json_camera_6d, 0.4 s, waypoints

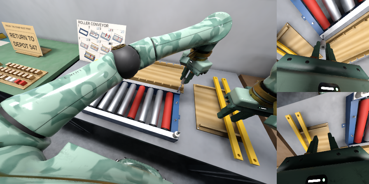R 321 88 331, 0 62 79, -95 -23 19, 33. L 227 -62 450, -1 62 79, -37 -73 57, 19. Base. Head 17 52. Camera 469, 0 -62 -78
{"right": {"position": [0.321, 0.088, 0.331], "rotation": [-0.299, 0.752, -0.587, -0.954, -0.233, 0.187], "gripper": 0.033}, "left": {"position": [0.227, -0.062, 0.450], "rotation": [-0.928, 0.289, -0.235, -0.372, -0.732, 0.570], "gripper": 0.019}, "base": [0.000, 0.000, 0.000], "head": [0.302, 0.902]}

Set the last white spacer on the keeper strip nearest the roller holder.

{"right": {"position": [0.320, 0.088, 0.330], "rotation": [-0.299, 0.752, -0.587, -0.954, -0.233, 0.187], "gripper": 0.033}, "left": {"position": [0.226, -0.059, 0.455], "rotation": [-0.928, 0.289, -0.235, -0.372, -0.732, 0.570], "gripper": 0.000}, "base": [0.000, 0.000, 0.000], "head": [0.300, 0.902]}
